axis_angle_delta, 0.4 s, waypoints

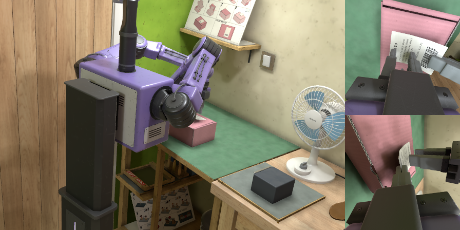R 494 37 132, 82 -8 -57, 57 -6 82, 0. L 566 34 130, -7 1 -100, -99 10 7, 28. Base. Camera -941 -1041 864, 72 58 -38, 66 -75 10

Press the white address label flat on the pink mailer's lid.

right position: -0.3 0.2 -1.9; rotation: 0.18 0.76 -0.63 0.8; gripper: 0.0
left position: -0.5 -0.1 -1.9; rotation: -0.16 -0.99 -0.02 3.1
base: 0.0 0.0 0.0
